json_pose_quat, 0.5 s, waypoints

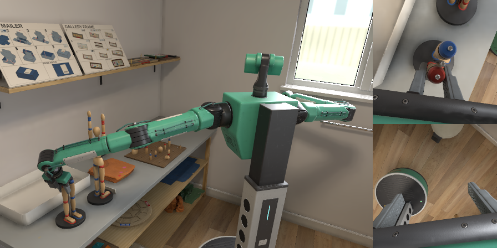R 419 -459 278, 0 0 -100, 0 -100 0, 110. L 44 943 175, 35 -20 -92, -51 -86 -1, 26. Base. Camera -1159 784 927, 89 -30 -34, -30 -95 6
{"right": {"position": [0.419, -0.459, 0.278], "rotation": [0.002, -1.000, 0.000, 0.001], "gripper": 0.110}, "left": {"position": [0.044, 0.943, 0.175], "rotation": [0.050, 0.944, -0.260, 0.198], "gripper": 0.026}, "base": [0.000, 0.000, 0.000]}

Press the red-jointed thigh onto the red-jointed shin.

{"right": {"position": [0.419, -0.456, 0.280], "rotation": [0.000, -1.000, 0.000, 0.001]}, "left": {"position": [0.043, 0.945, 0.178], "rotation": [0.055, 0.944, -0.260, 0.194], "gripper": 0.001}, "base": [0.000, 0.000, -0.002]}
